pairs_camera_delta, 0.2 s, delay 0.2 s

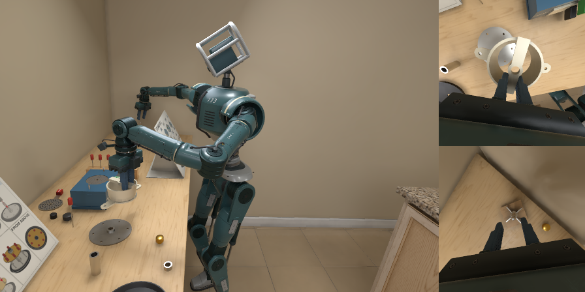R -577 -210 1845, -29 85 45, 54 -24 81, 38. L -317 136 866, -8 94 33, 39 -28 88, 17. Base. Camera 606, 8 -94 -33

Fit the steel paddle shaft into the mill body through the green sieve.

R: position x=-10 y=+36 z=+20 rotation rx=-0.1 ry=+0.8 rz=+0.5 | L: position x=+0 y=+0 z=+0 grip=-17 | base forward=+0 left=+0 turn_left=+0.0
